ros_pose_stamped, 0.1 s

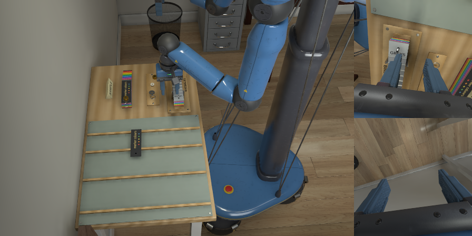R 448 -455 94, 0 0 -100, 0 100 0, 94. L 363 63 70, 0 0 -100, 99 14 0, 43. Base. Camera 260 1079 1121, 5 -64 -77, -100 -6 -1
right_pose: {position: {x: 0.4476, y: -0.4549, z: 0.0937}, orientation: {x: 0.000, y: -1.000, z: 0.000, w: 0.000}}
right_gripper: {position: 0.0940}
left_pose: {position: {x: 0.3626, y: 0.0630, z: 0.0704}, orientation: {x: -0.654, y: -0.757, z: 0.001, w: 0.000}}
left_gripper: {position: 0.0428}
base: {forward: 0.0000, left: 0.0000, turn_left: 0.000}

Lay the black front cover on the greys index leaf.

right_pose: {position: {x: 0.4478, y: -0.4546, z: 0.0938}, orientation: {x: 0.000, y: -1.000, z: 0.000, w: 0.000}}
left_pose: {position: {x: 0.3894, y: 0.1095, z: 0.0675}, orientation: {x: -0.658, y: -0.753, z: -0.002, w: 0.002}}
base: {forward: 0.0000, left: 0.0002, turn_left: 0.000}
